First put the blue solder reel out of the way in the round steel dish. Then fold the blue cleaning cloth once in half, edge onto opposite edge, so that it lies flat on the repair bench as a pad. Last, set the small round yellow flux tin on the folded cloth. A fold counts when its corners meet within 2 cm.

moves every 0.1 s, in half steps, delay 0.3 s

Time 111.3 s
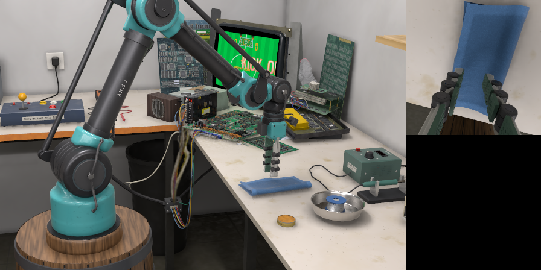C518 R560659668500600501532501405044

R504498402497500500500
R504498402
R503498401
R503498404
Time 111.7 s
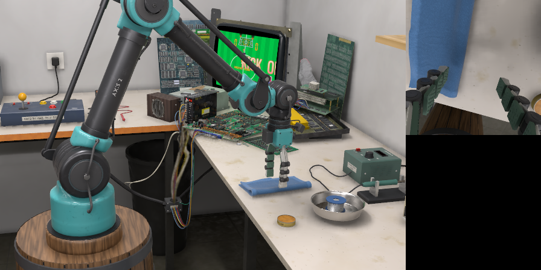C518 R561659646500600501532501405076

R502498410
R502500415
R502504429
R500510445
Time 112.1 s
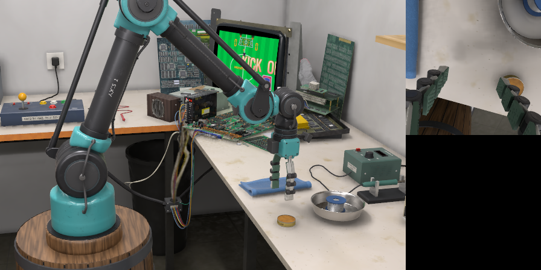C518 R562659624500600501532501405076

R501516466
R500518483
hold
hold
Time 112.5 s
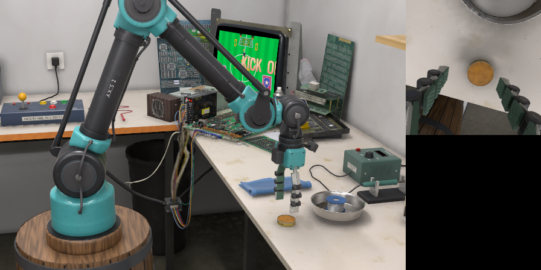C518 R562661610500600501532501405076

R499498501
hold
hold
hold
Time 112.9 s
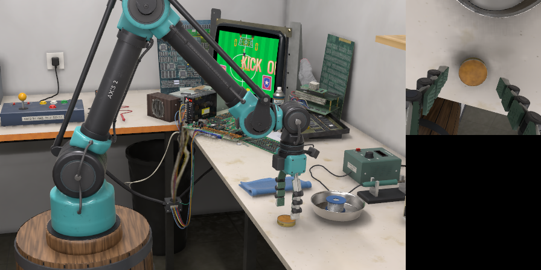C518 R563664608500600500532500405076

hold
R500496503
hold
R499498501
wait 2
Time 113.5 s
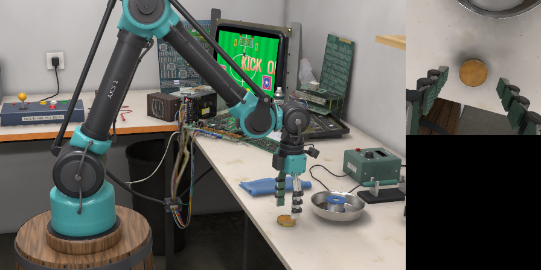C518 R563664609500600500532500405076

R497514500
R497530500
R497530500
R497520500
R497508500
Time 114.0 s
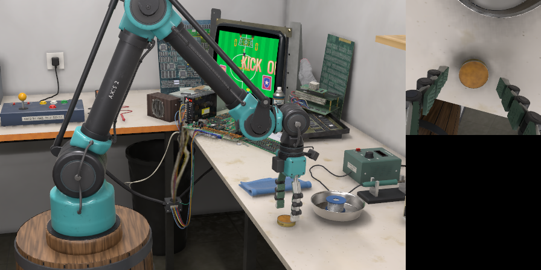C518 R563667609500600500532500405076

hold
hold
R499498501500500500465
hold
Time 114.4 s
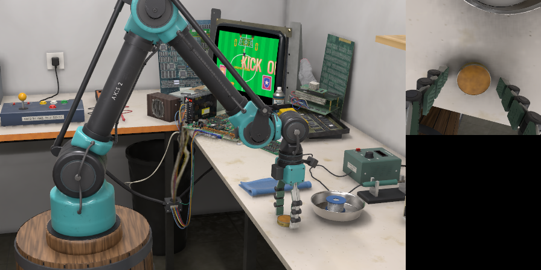C518 R562670608500600500532500405076

hold
hold
hold
hold
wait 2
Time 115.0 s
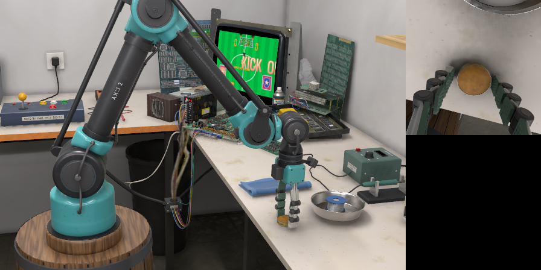C518 R562671609500600500532500405052

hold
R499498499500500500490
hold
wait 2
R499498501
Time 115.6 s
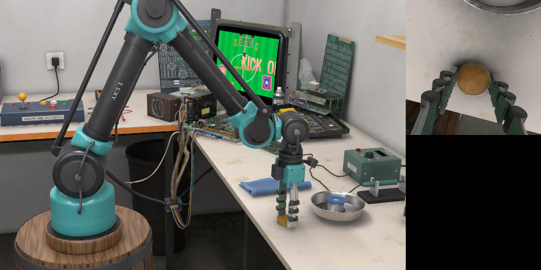C518 R562671608500600500532500405048

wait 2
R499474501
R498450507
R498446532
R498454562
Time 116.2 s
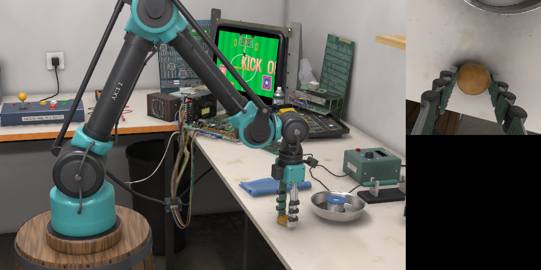C518 R563669609499600500532500405048

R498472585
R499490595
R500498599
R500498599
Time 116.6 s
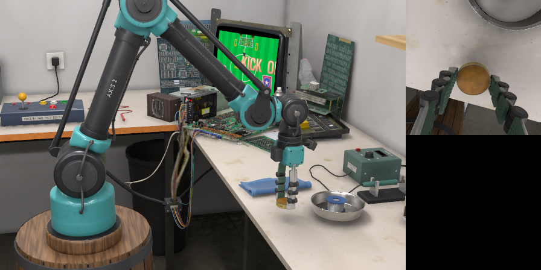C518 R562659621500600499532500405049

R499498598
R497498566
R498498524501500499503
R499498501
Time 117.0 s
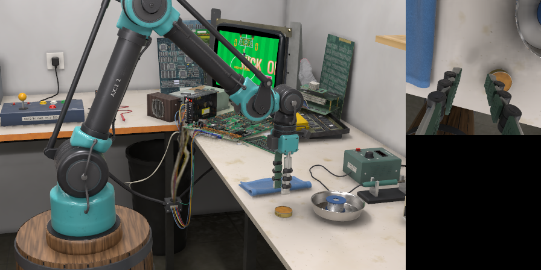C518 R562659643500600499532499405038

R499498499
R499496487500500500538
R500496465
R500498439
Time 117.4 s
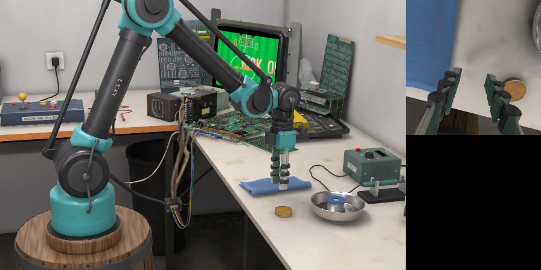C518 R562659646500600500532500405038

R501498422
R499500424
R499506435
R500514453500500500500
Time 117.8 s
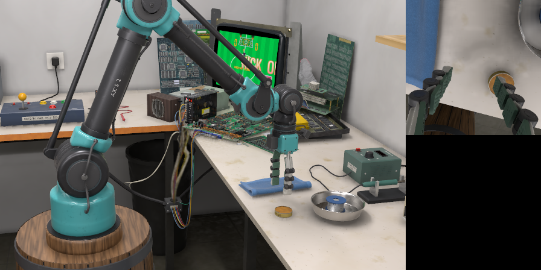C518 R563659634500600500532500405076

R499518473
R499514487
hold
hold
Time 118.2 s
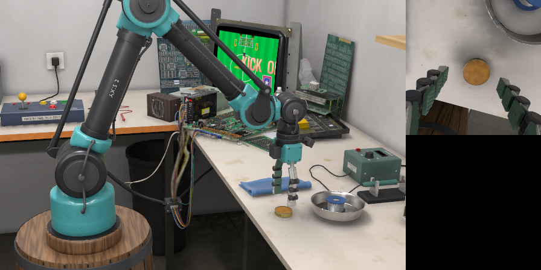C518 R563663623500600501532501405076

hold
R499516501
R499532501
R499530501
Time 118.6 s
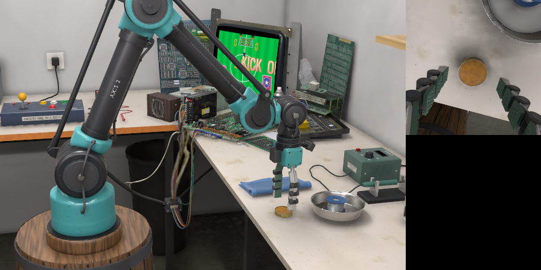C518 R563664622500600500532500405076

R499520501
R499508501
hold
hold
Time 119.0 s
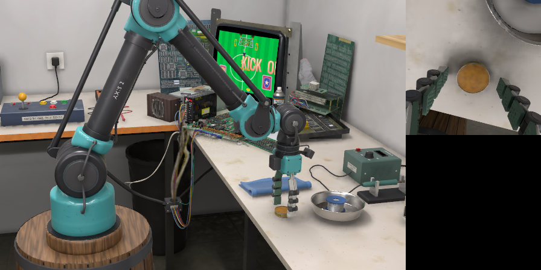C518 R563670623500600500532500405076

R499498499500500500465
hold
hold
R499496501
hold
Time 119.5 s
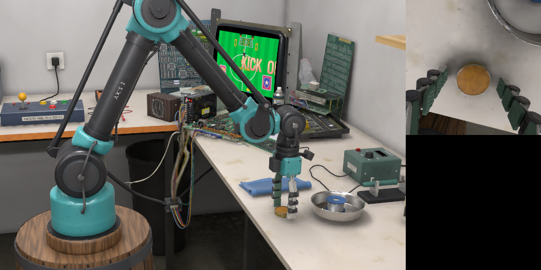C518 R563671623500600500532500405075

hold
hold
hold
hold
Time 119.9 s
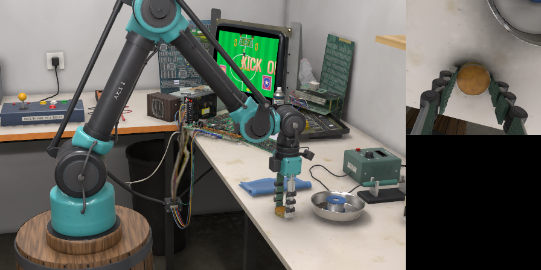C518 R563671623500600500532500405048

R500498500500500500490
hold
R497498500
hold
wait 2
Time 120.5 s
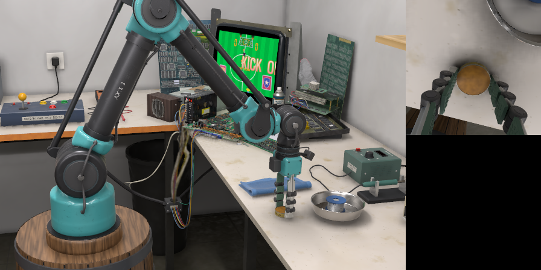C518 R563671623500600500532500405048

hold
hold
R500498500
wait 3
R499472501
R498446510
R497446541
R498458576
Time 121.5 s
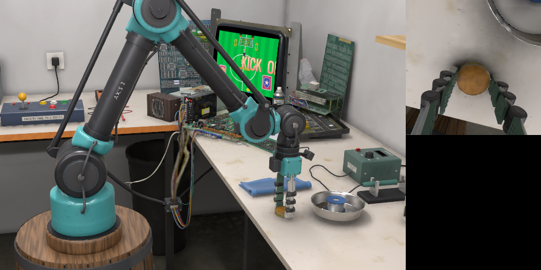C518 R563668623500600500532500405048

R496476598
R496492606
R497498607
R499498606
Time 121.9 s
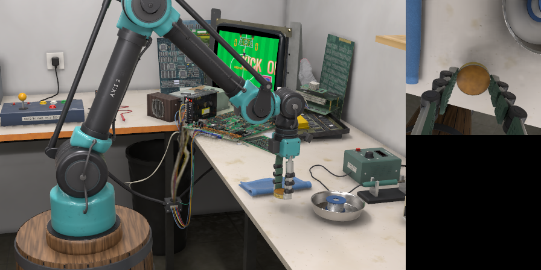C518 R563660637500600499532499405048

R499502603
R498506593
R500522566
R499536540
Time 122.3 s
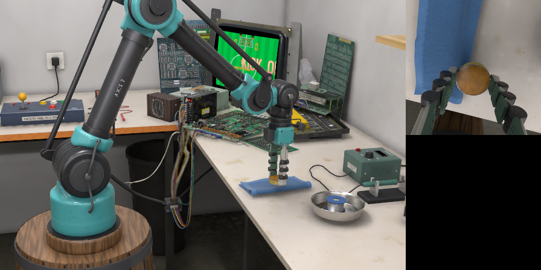C518 R562660661500600499532499405048

R500536517
R498526504
R499510499
R499500499
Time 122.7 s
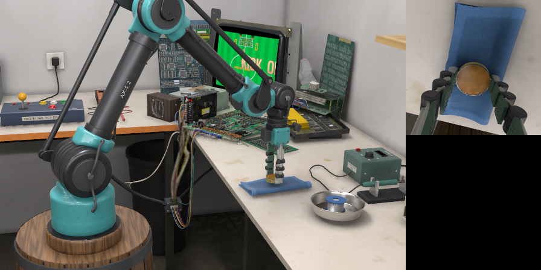C518 R562667671500600500532500405048

hold
hold
R499498499500500500518
hold
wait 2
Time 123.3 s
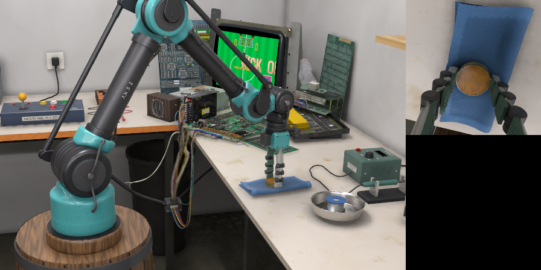C518 R562668672500600500532500405048

hold
hold
R499488499
R499470499
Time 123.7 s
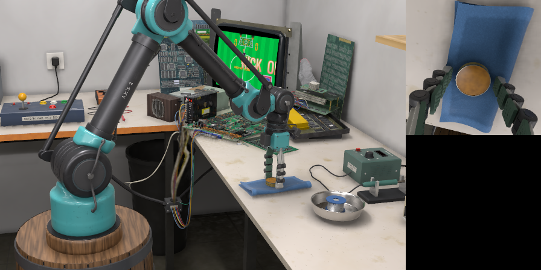C518 R562669671500600500532500405066

R497448500
R497430500
R500422500
R500420500
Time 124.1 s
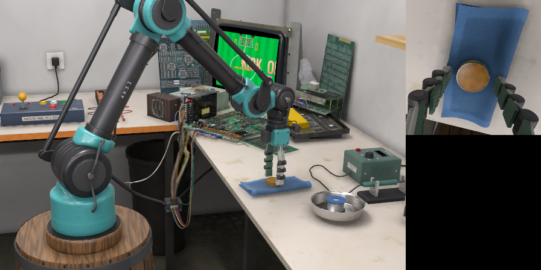C518 R562662671500600500532500405066

R497428500
R497440500
R499460499
R499482499
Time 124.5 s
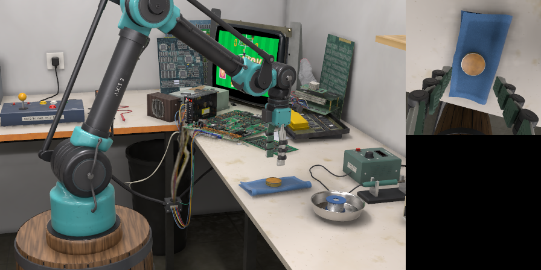C518 R562646672500600500532500405066

hold
hold
hold
hold
